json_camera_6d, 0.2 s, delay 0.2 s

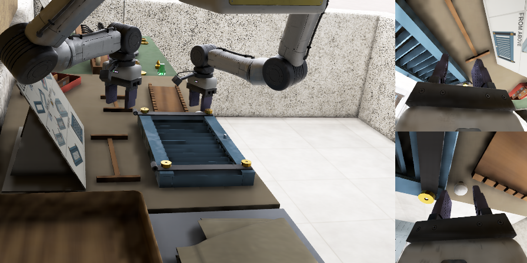R 7 -92 1799, -9 93 36, -67 -32 66, 46. L -210 -85 1432, -9 93 36, -88 -24 40, 50. Base. Camera 1412, 9 -93 -36
{"right": {"position": [0.007, -0.092, 1.799], "rotation": [-0.733, 0.178, -0.657, -0.674, -0.323, 0.664], "gripper": 0.046}, "left": {"position": [-0.210, -0.085, 1.432], "rotation": [-0.458, 0.283, -0.842, -0.884, -0.243, 0.399], "gripper": 0.050}, "base": [0.000, 0.000, 0.000]}

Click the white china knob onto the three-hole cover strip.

{"right": {"position": [0.010, -0.094, 1.799], "rotation": [-0.297, 0.318, -0.901, -0.950, -0.190, 0.246], "gripper": 0.041}, "left": {"position": [-0.209, -0.085, 1.432], "rotation": [-0.459, 0.283, -0.842, -0.884, -0.243, 0.400], "gripper": 0.050}, "base": [0.000, 0.000, 0.000]}
